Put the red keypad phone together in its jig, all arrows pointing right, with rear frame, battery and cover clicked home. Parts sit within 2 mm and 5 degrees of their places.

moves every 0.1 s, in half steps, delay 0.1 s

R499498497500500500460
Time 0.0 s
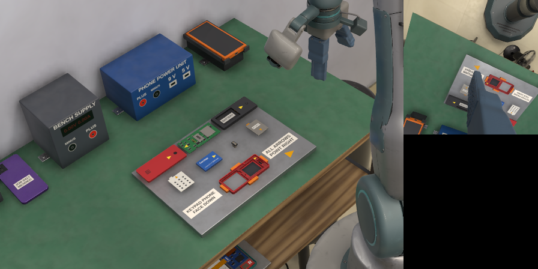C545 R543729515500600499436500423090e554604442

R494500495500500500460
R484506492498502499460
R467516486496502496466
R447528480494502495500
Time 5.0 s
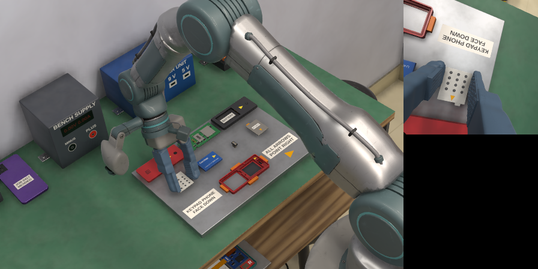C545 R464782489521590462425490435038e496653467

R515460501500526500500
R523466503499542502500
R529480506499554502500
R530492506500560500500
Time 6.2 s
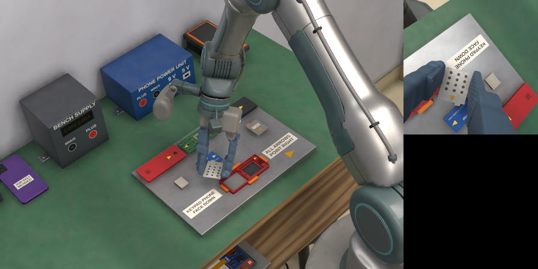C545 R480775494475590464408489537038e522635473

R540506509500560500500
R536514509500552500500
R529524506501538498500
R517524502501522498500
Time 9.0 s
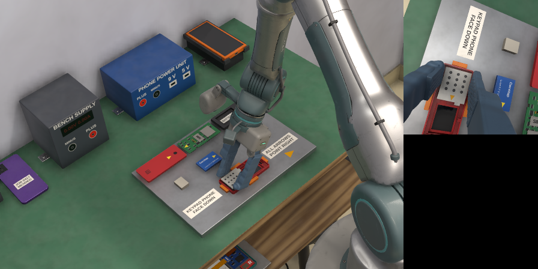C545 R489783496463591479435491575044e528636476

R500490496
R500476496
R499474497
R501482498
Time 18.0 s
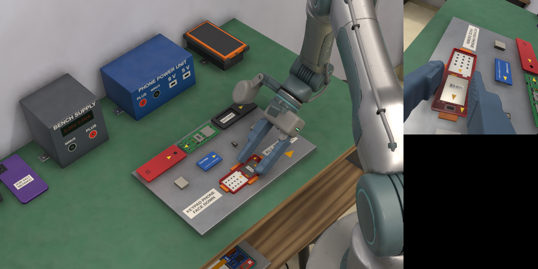C545 R499781504436557449435495576039e547659495

R501476498
R502474496
R500484496
hold
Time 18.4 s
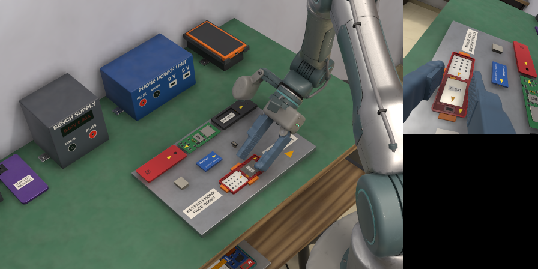C545 R499777504436557449435494576039e548656494

hold
hold
R499490502500500500482
R495484506
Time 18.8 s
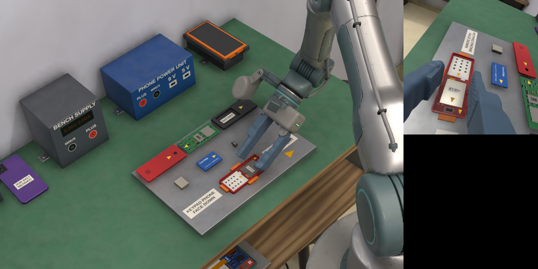C545 R499777504436557449435495576038e547656493

R485484521503498499500
R475490537504498500500
R467494553
R464496558504498502500
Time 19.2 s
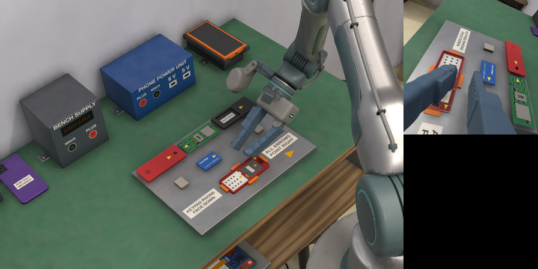C545 R495775512436558449434493575021e545657494

R470502550
R479508532504500502500
R491506513
R496500503
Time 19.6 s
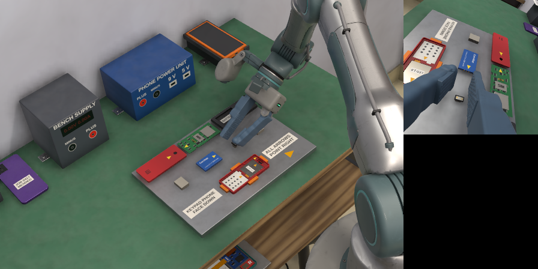C545 R490777520436558449433492574021e542663496

hold
hold
R504508502
R506516505497500501500
R507522504
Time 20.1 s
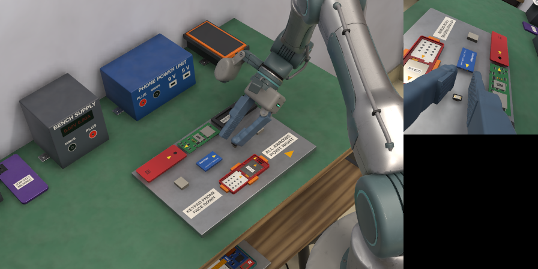C545 R490778520436558450434491574021e543665496

R502520501
R502514496
R502508496
R502502496
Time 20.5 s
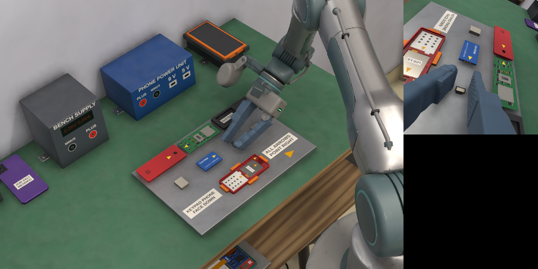C545 R491782521436557449434492574021e543668498

hold
hold
hold
R501498498501500498490
hold
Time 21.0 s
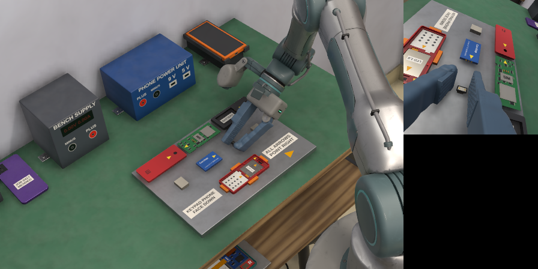C545 R491782521436558449434492575021e543668498

hold
hold
R500490496
R500478496502500501497
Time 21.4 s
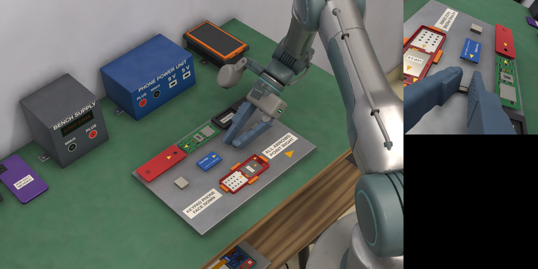C545 R491783521436558449434493574014e543668497

R508468488
R524462474
R545468455
R564482436
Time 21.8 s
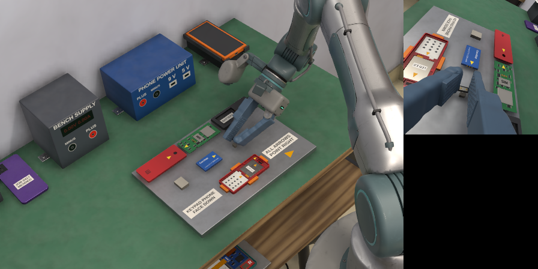C545 R494777518436558450434492575014e546660495

R562502435500500500500
R545520451
R522524473
R509514487
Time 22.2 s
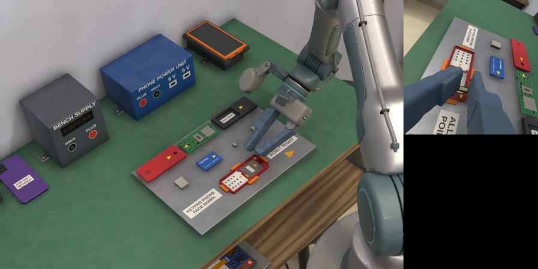C545 R505778507436558450434491575014e551657494

hold
hold
hold
R500504500
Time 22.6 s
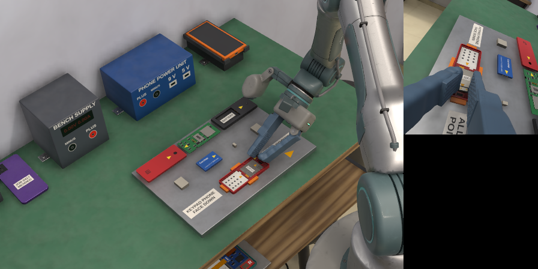C545 R505779506436558450434492575014e552657494

R500510500498498499500
R501510498
R500506496
hold
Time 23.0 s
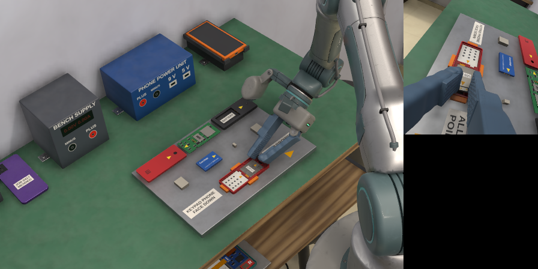C545 R505781507437558449433493574014e551659495

hold
R501498498
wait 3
R499496497500500500505
hold
hold
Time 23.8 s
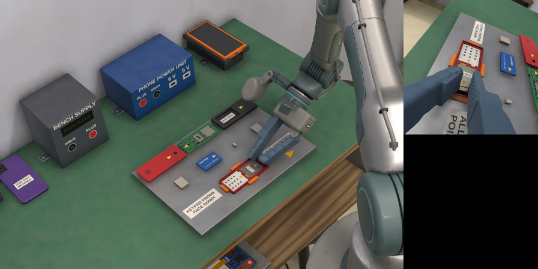C545 R505781506437558449433493574014e551659495

R501498498
R501490498
R501478498
R501474498
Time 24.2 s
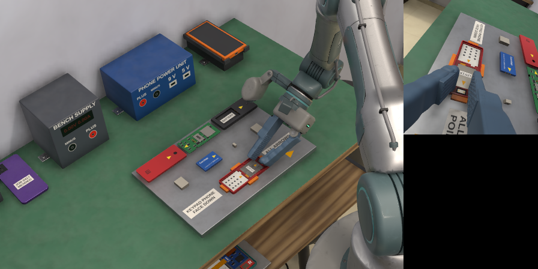C545 R505781507437558449433493574019e551658495

R500484496
hold
hold
hold
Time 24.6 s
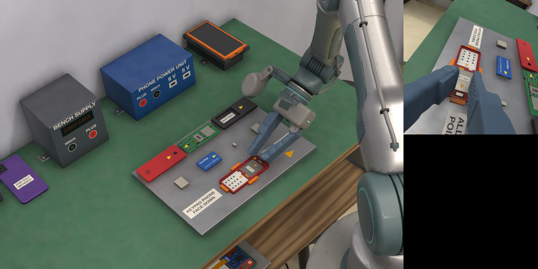C545 R505778507437558449433493574019e551657494

R499484497500496500534
R496472498503492499500
R488466501504478496500
R483474498508462493500
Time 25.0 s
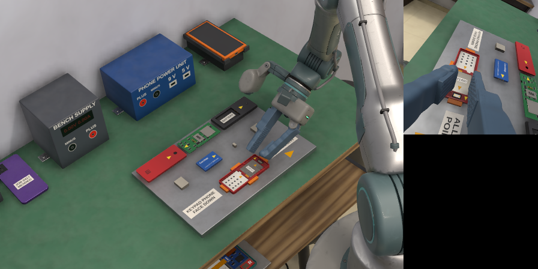C545 R505774507441559445428492569040e549654493

R477482502514450489500
R475490501522444487500
R475494501528442485500
R478498500531442487500
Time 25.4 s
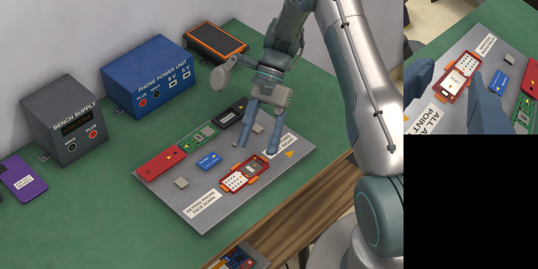C545 R500772508470572437407492536053e536652489

R479500501531442491500
R481500502532442494500
R481498502530440497500
R481496502527438500500
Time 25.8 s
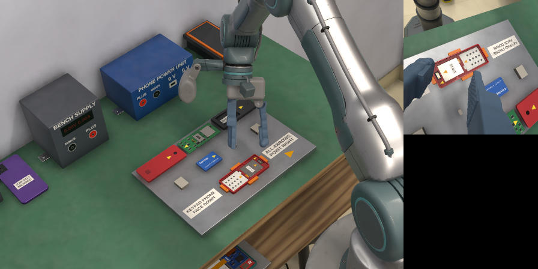C545 R496773508498585448400493493053e524647483

R482494504521436504500
R484492505514436503500
R487488509508436502500
R487484509503434499500
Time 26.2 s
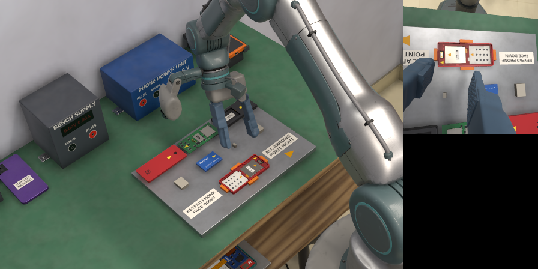C545 R492771510517591461414494449053e516645477

R487482509501434498500
R486480511501434498500
R487476512499434497500
R488476514497434492500
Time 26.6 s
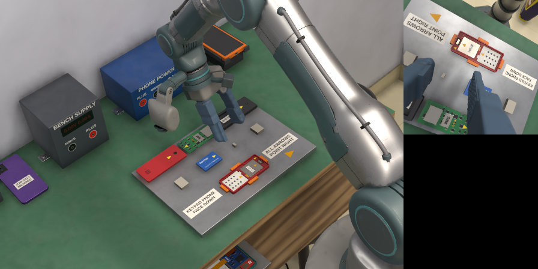C545 R489768513534590473448494415053e509645473

R488476514496436485500
R488478514495438479500
R488478514496440473500
R489482517497442470500
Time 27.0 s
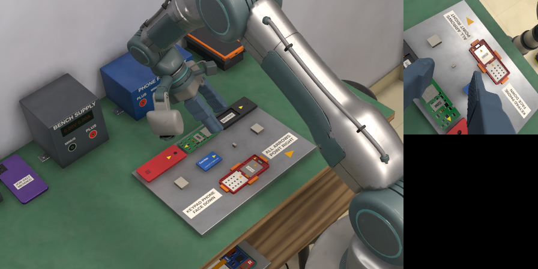C545 R487763517554584490489495401053e501648468

R488486519503442468500
R488490519506442467500
R486498518510442467500
R486510520512442468500
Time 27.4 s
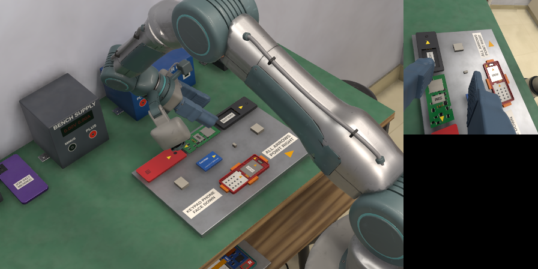C545 R484762521570569518529495405053e492652462

R486534520514440473500
R485554521512442481500
R490564515508456488500
R495562509504474496500
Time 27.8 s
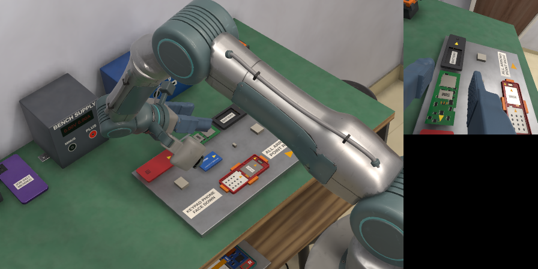C545 R481771525566556550563495422053e484659458

R500540504
hold
hold
hold
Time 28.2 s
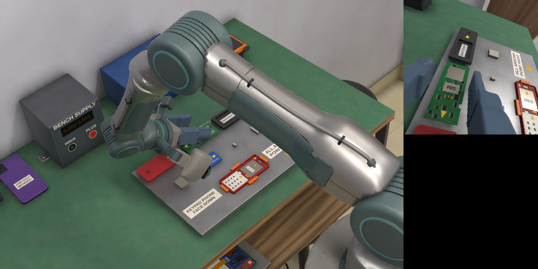C545 R480777526564556553566496425053e483662459

hold
hold
R504498500
hold
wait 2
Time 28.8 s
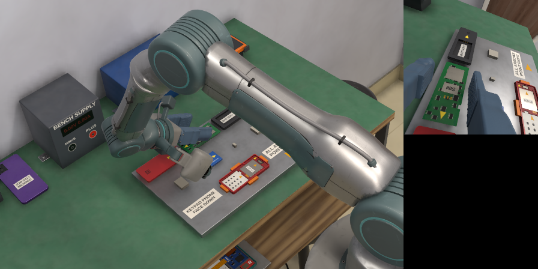C545 R481777526564556553566496425053e483662459

R504506502
R507514504
R507520504
R504518502501498498500
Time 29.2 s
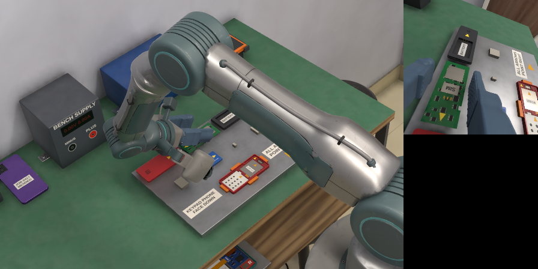C545 R482779527564556553566496425053e483664460

R500514500
R500508500500500500500
R500502500
hold
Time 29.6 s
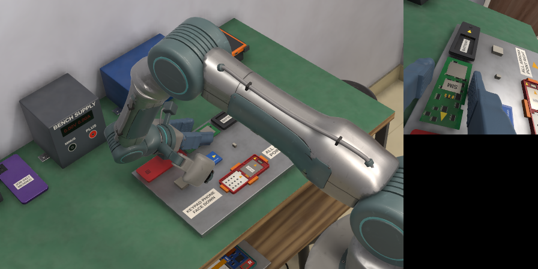C545 R481782527564556553566495425053e483667461

hold
hold
R503498499500500500490
hold
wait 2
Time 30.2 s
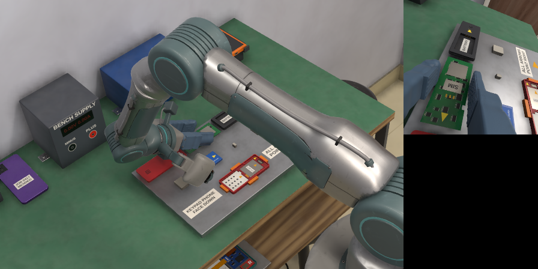C545 R482782527564556553566495425044e483667461

R501490498
R501476498
R502452496499504502500
R504428493499512502500
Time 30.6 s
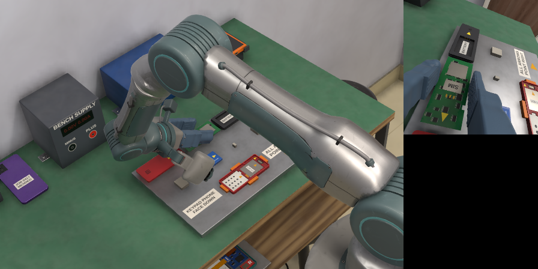C545 R481778527564556552565495425044e484663460

R507418486497526505500
R507422477492544512500
R509438473488556519500
R509460473487558525500
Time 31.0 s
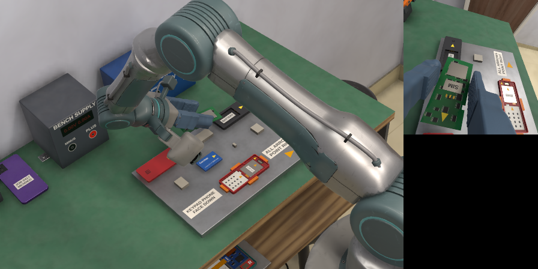C545 R482763523571563531543496410044e489654460

R511478474490558529500
R509488473494558530500
R506496474495558531500
R506500474497556532500
